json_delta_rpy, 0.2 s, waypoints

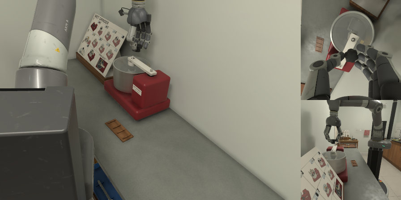R 650 -318 321, 0 -7 -100, 75 -66 5, 38, tips 0 -30 176, 30 25 178, 0 31 179, -30 24 178. Base. Camera -336 -137 691, 79 -23 -57, -20 -97 12

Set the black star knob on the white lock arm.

{"arm": {"position": {"x": 15.9, "y": 3.9, "z": -0.6}, "rotation": {"roll": -0.2, "pitch": -0.2, "yaw": 9.4}, "grip": 0.15, "thumb": {"thumb_x": 0.0, "thumb_y": 4.8, "thumb_z": -1.3}, "index": {"index_x": 0.0, "index_y": 0.3, "index_z": 0.1}, "middle": {"middle_x": 0.0, "middle_y": -7.4, "middle_z": -1.7}, "ring": {"ring_x": 0.0, "ring_y": 0.3, "ring_z": 0.1}}}
